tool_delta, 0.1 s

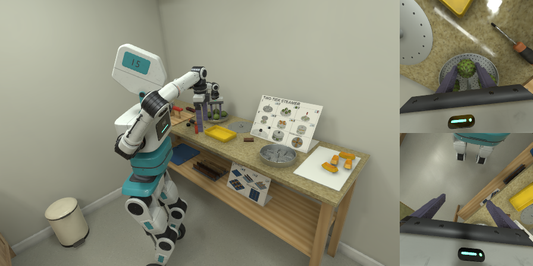R -26 482 1056, 0 100 0, 20 0 98, 128. L 74 750 1766, 0 100 0, -100 0 6, 56. Base. Camera 800, -4 45 89, 100 9 0

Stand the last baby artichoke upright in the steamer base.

R500500500 L500500503500500500490 B500500500
